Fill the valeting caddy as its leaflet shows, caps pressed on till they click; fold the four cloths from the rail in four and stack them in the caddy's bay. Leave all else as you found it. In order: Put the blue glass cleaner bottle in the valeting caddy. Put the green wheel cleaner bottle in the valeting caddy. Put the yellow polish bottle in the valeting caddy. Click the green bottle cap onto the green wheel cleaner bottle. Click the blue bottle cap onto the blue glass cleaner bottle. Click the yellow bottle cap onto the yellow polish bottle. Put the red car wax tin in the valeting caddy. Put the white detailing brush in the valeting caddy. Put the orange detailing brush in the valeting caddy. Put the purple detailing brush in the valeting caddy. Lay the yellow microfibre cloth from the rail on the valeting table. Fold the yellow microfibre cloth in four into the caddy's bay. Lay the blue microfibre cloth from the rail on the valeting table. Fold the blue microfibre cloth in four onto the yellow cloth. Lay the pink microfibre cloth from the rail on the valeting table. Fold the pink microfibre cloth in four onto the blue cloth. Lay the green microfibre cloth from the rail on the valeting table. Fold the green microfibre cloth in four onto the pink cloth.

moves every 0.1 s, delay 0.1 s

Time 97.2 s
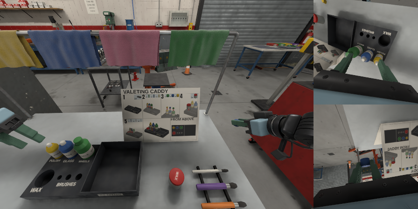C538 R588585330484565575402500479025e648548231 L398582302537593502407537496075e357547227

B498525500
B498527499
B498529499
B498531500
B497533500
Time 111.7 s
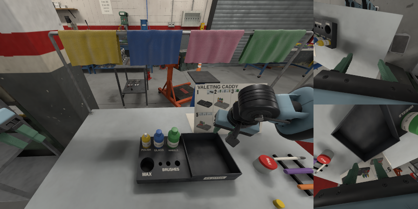C538 R572592318512595529410499543045e634545268 L398582302537593502407537496075e357547227

R539510474493515505500
R538511473493515505500
R538510473493514505500
R539510473493514505500
R539510473494515505500
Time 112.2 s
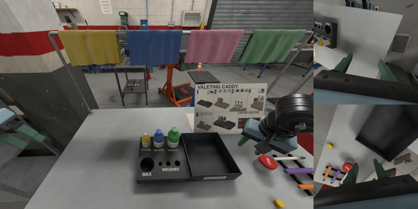C538 R592597304508599514425497566045e645548245 L398582302537593502407538496075e357547227

R537511473494515505500
R533512473494514505500
R527513474494513505500e503501464
R519517473496511503500e500502468
R511521473499509501500e498502471
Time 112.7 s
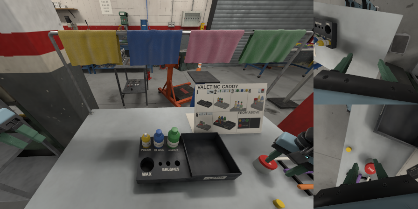C538 R611603289501600501445499583045e649547222 L398582302537593502407538496075e357547227

R505524473500507499500
R502524473500507500500
R500522476500507500500
R500519479500506500500
R500513486500504500500
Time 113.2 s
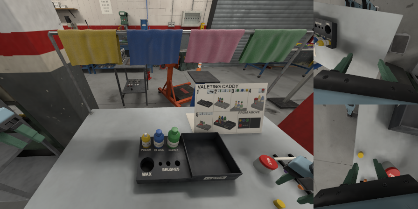C538 R614615275500600500458500591045e647547207 L398582302537593502407537496075e357547227

R501508491
hold
R500501499
hold
hold
R500501500
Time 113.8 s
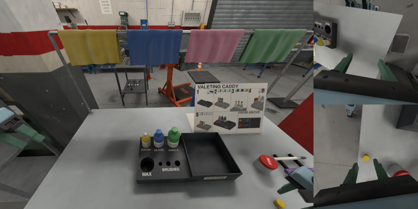C538 R614619271500600500461500592045e647546203 L398582302537593502407537496075e357547227

R500504500
R500508500
R500511500
R500514500
R500515500500501500497e501504505
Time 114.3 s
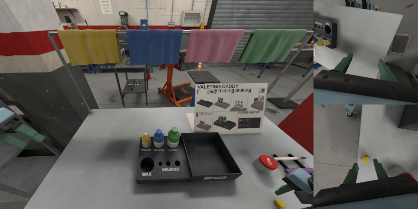C538 R614623271500600500461500592045e647546204 L398582302537593502407537496075e357547227

R500515500500501500497
R500512500500500500500
R500509499
R499505500
R500503500
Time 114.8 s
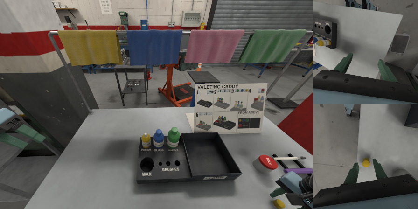C538 R614630271500600500462500592042e647547207 L398582302537593502407537496075e357547227

R500501500
hold
hold
hold
R501502500500500500496
R501504500
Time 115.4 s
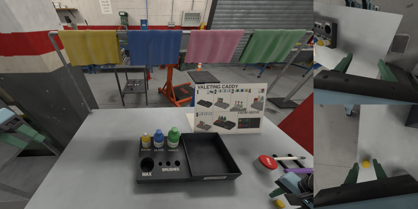C538 R614631271500600500462500592040e648547208 L398582302537593502407537496075e357547227

R501505501500500500497
R501506501
R501506500
R500504500
R500502500
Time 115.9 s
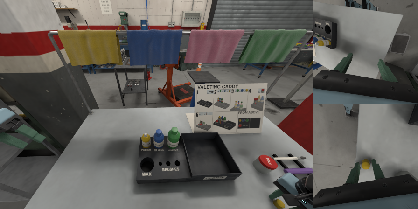C538 R615633271500600500462500592035e648547209 L398582302537593502407537496075e357547227

hold
hold
hold
R500500500500500500466
hold
hold
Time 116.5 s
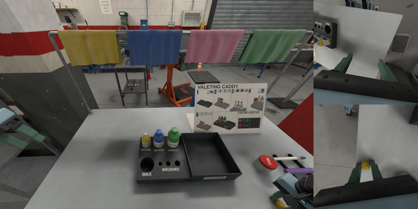C538 R615634271500600500462500592023e648547209 L398582302537593502407537496075e357547227

hold
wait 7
R500497500
R500493501
R500487501
R499480502
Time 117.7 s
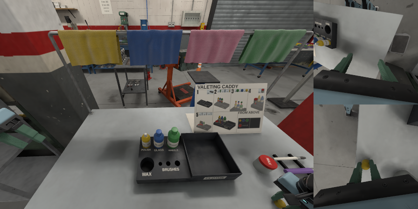C538 R615632272500600500462500592022e648547209 L398582302537593502407537496075e357547227

R497475506
R495472511e500504504
R490471520
R485472527
R482472532
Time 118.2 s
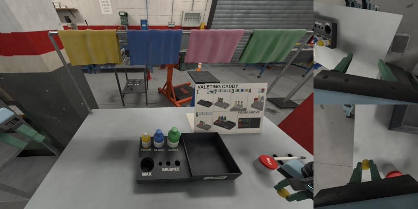C538 R611617278500600500462500592022e648547210 L398582302537593502407537496075e357547227

R481472533
R479472533
R476473532
R471477530
R467481528
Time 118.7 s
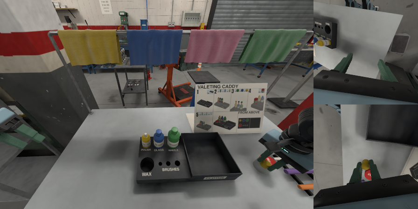C538 R600602295500600500462500592022e648548232 L398582302537593502407537496075e357547227

R462485525
R458489522e483494548
R454491521e479493549
R453492520e476493547
R452492519500500500500
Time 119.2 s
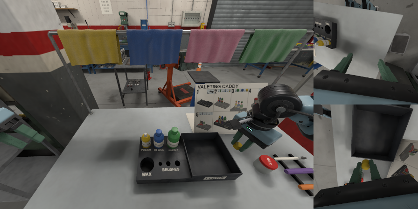C538 R577595307500600500462500592022e640545258 L398582302537593502407537496075e357547227

R452491520
R451493520
R451493520
R452492520
R453492519501500500500e458491532
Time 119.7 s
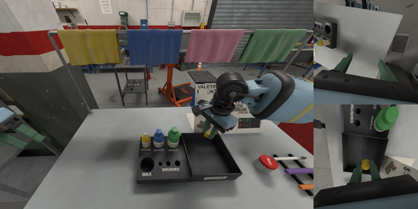C538 R551591318500600499462501592022e622543282 L398582302537593502407537496075e357547227

R453494516
R452495513
R452498509
R451499506
R451500503
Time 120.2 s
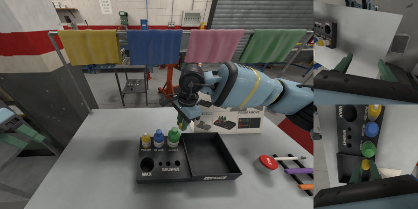C538 R525588325500600500462500592022e599541297 L398582302537593502407537496075e357547227

R452501500
R452502500
R452502500e457496507
R454502500
R460502500
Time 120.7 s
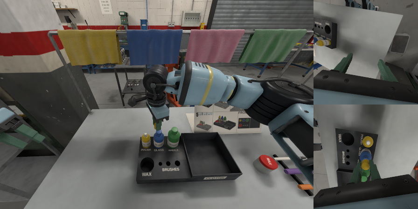C538 R499589325500600500462500592022e575540303 L398582302537593502407537496075e357547227

R473509500
R485516500
R495518500
R499515500
R500511500
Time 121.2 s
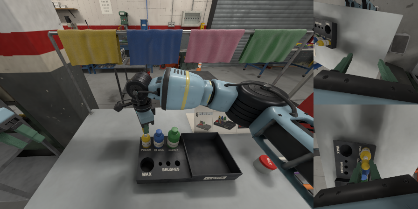C538 R489595325500600500462500592022e563542304 L398582302537593502407537496075e357547227

R500507500
R500503500
hold
hold
R500501500
R500503500
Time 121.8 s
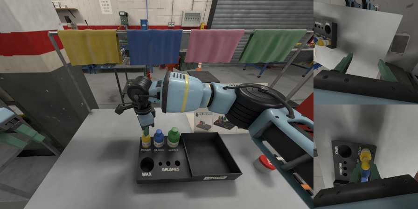C538 R489598325500600500462500592022e563544304 L398582302537593502407537496075e357547227

R500505500
R500505500
R501506500
R501506500
R500505500
